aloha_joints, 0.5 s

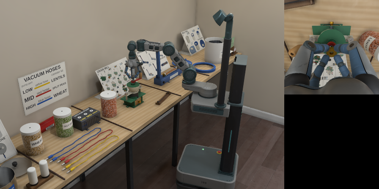R joints 5 -22 33 60 0 87 -11, 665 118 252, 0 0 -100, 89 46 0, 25, tips 0 -22 157, 22 0 157, 0 22 157, -22 0 157. Torso joints 579. Base. Camera -208 2337 1280, 30 -84 -45, -94 -33 -1
[0.088, -0.380, 0.570, 1.051, 0.003, 1.522, -0.192, 0.16, 0.000, -0.022, 0.157, 0.022, 0.000, 0.157, 0.000, 0.022, 0.157, -0.022, 0.000, 0.157, 0.579, 0.000, 0.000, 0.000]

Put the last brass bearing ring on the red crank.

[0.098, -0.393, 0.567, 1.096, -0.005, 1.478, -0.182, 0.06, 0.000, -0.016, 0.154, 0.011, 0.000, 0.153, 0.000, 0.012, 0.153, -0.012, 0.000, 0.153, 0.579, 0.000, 0.000, 0.000]
